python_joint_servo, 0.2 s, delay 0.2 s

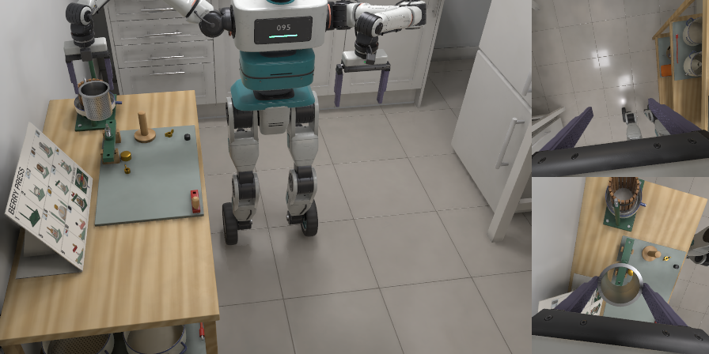R joints 18 130 -40 83 -50 81 144, 254 -655 304, 1 0 -100, -9 100 0, 100. L joints 114 34 -92 83 -71 103 -129, 492 181 335, 0 0 -100, 0 -100 0, 128. Torso joints 385. Base. Camera 1965 -367 1354, -74 13 -66, 16 99 1
right.servo_j([0.320, 2.271, -0.702, 1.440, -0.870, 1.417, 2.505])
right.gripper.move(0.100)
left.servo_j([1.991, 0.589, -1.610, 1.454, -1.241, 1.801, -2.244])
left.gripper.move(0.128)
torso.move(0.385)
base.move(0.000, 0.000, 0.000)

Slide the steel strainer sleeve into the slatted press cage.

right.servo_j([0.546, 2.404, -0.904, 1.438, -0.871, 1.524, 2.352])
right.gripper.move(0.086)
left.servo_j([1.993, 0.589, -1.609, 1.454, -1.241, 1.803, -2.243])
torso.move(0.384)
